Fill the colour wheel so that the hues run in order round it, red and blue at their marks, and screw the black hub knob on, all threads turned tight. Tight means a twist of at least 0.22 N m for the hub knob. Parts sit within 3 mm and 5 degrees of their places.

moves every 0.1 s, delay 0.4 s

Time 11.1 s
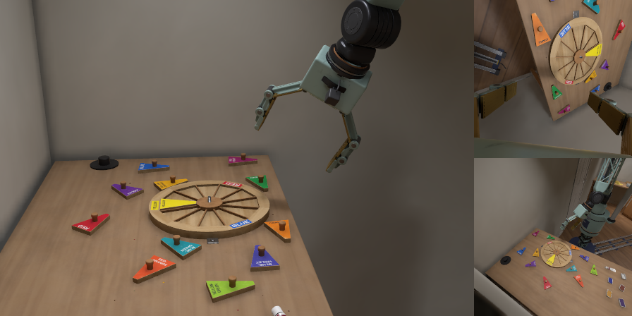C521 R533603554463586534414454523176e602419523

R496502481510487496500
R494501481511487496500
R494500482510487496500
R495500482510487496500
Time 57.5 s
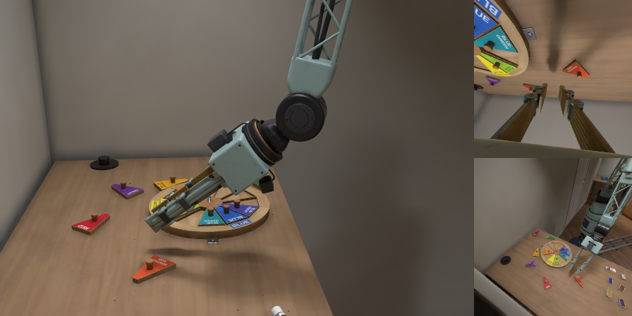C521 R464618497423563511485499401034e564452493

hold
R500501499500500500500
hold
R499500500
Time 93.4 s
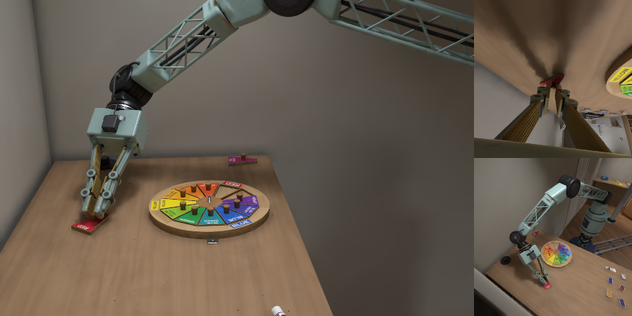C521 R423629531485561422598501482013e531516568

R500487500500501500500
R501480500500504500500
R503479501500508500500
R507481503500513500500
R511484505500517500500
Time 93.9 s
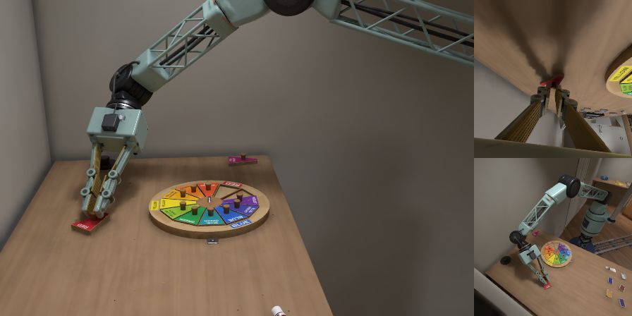C521 R423629531485561422598501482013e531515568

R515488506500519500500
R517491507501518499500
R517494507501518499500
R517495507501518499500
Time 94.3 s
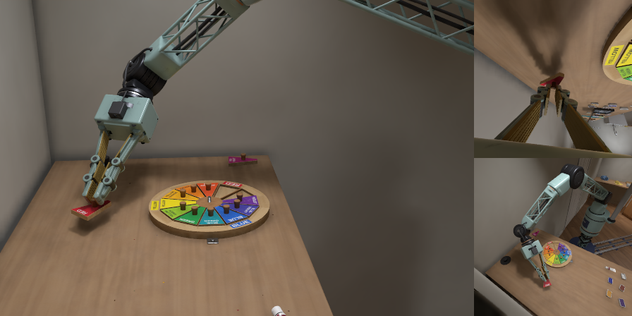C521 R424620532473559424594501467013e536502567

R518497507501518499500
R518498507501518499500
R517499506501518499500
R517499506500518499500
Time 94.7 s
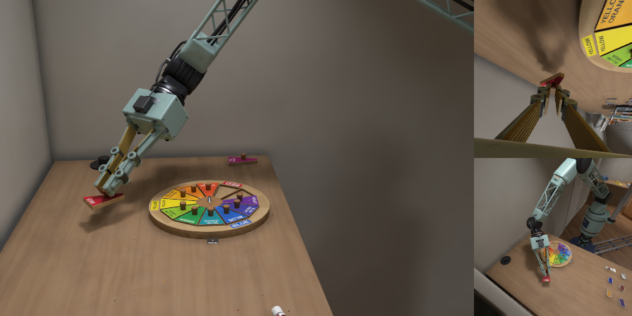C521 R431617535452558435581501442013e546482566

R517499506500519499500
R517499507501519500500
R517501507501519500500
R516500506501519500500
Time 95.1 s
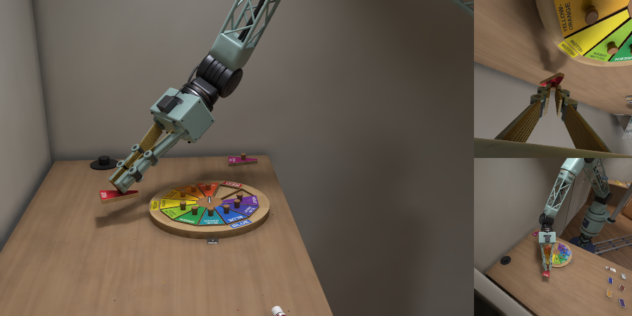C521 R439616538436558450562501422013e553469562

R516500506501519500500
R516499506501520500500
R515500506501520500500
R514501506501520500500
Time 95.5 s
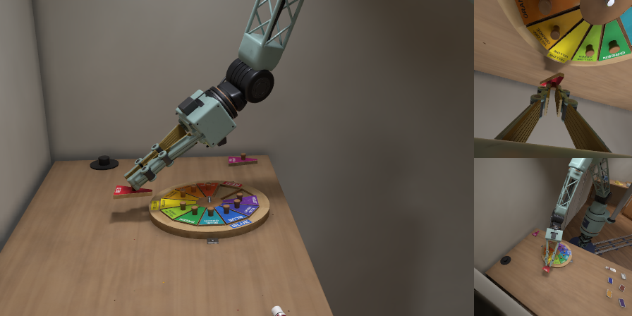C521 R445616541426558466542501409013e557461555

R514500506502521500500
R514499506502521501500
R514499506502521501500
R514500507502521501500
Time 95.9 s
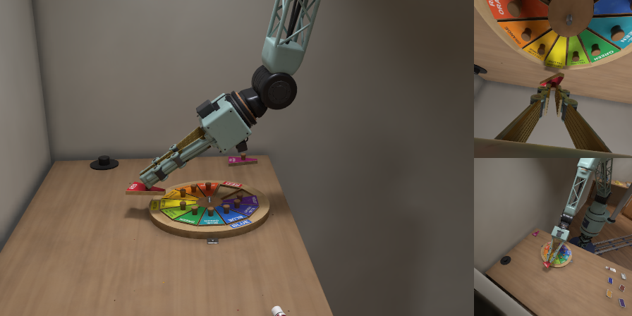C521 R453616543419558487516501401013e559456546

R513500506502521500500
R513499506502522500500
R513499505502522500500
R513499505502521501500
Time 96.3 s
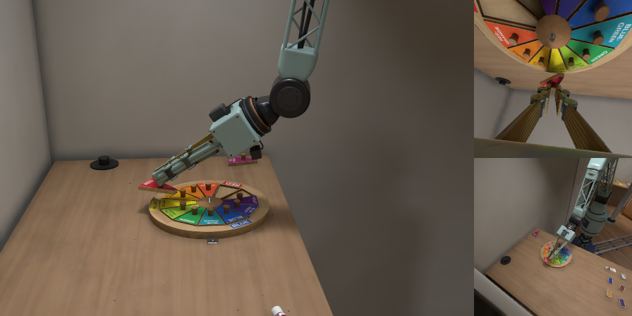C521 R461616547419557513485501401013e559454534

R512500506502521501500
R512500506502521500500
R512499506502521500500
R513499506502521500500
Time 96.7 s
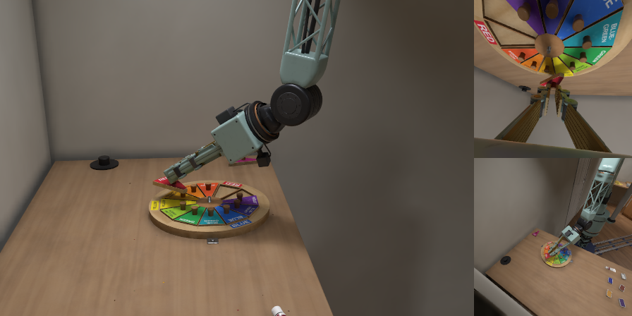C521 R467616549425557533461502408013e559453521

R512499506502521500500
R512500506502521500500
R511499506502521500500
R511500507502521501500
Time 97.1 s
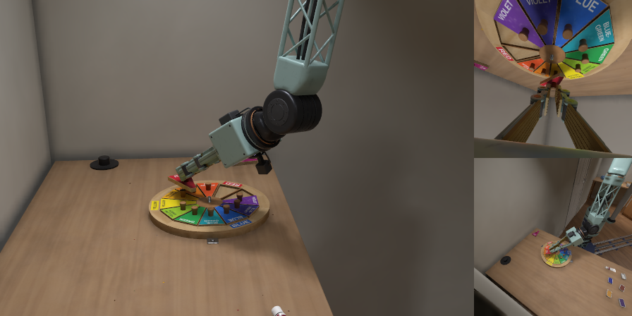C521 R474616552438556555435502424013e558455510

R511500507502520500500
R511500507502520500500
R512500508502520500500
R512501508502520500500
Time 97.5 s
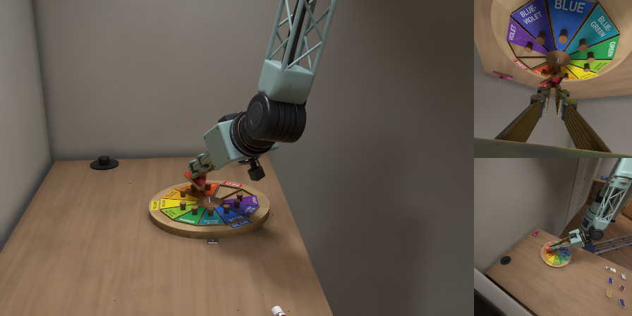C521 R480616555457556571416503446013e557458502

R511502508502520500500
R511502508502520500500
R510504509502520500500
R509507508502518500500
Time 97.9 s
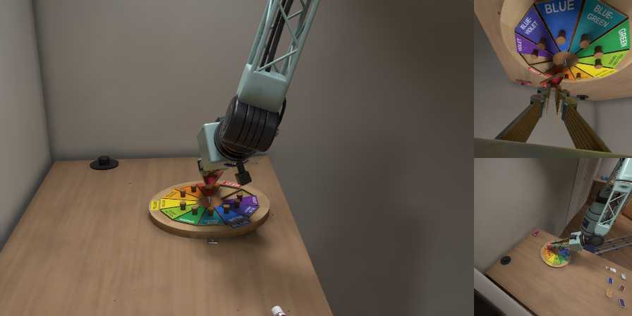C521 R486616558476555580405504469013e554462499

R505511505501512500500
R501513502
R499509500
hold
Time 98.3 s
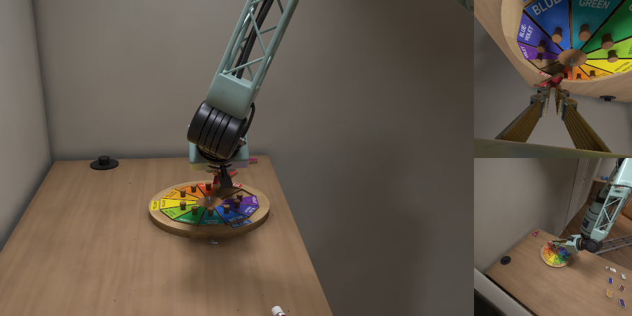C521 R492618561502554584400504500013e549469499

hold
hold
R500504499500499501500
R500507499
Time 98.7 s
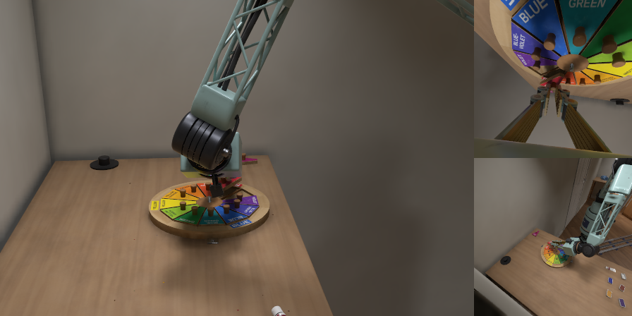C521 R492622562509553584400505508013e544476500

R500508499500499501500
R500507499
R499504497
R498502496
